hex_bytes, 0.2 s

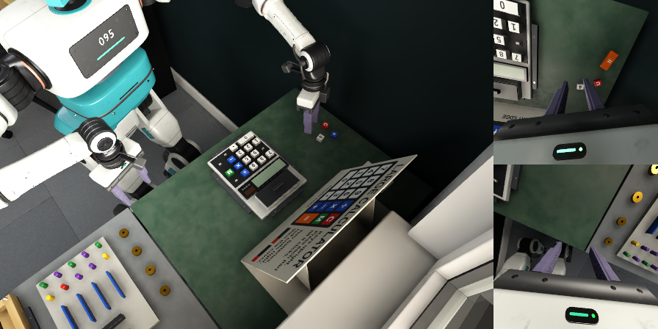R -339 817 423, 0 100 0, -52 0 -85, 70. L 178 834 658, 9 99 -6, 46 1 89, 38. Base. Camera 905, -3 85 52, 100 3 0

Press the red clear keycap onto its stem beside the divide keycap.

800800800800800800740704A0A8707D374F723B38800800800
